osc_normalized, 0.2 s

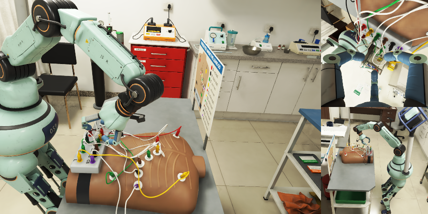R 371 -267 206, -60 28 -75, -20 -96 -20, 50, tips 0 -32 133, 28 16 133, -29 17 133. Base. Camera 538 -828 631, 5 86 -50, 100 -2 6

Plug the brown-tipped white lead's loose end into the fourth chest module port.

[0.005, 0.066, 0.247, -0.072, -0.141, -0.014, 0.32, 0.000, 0.000, 0.000, 0.000, 0.000, 0.000, 0.000, 0.000, 0.000, 0.000, 0.000, 0.000]
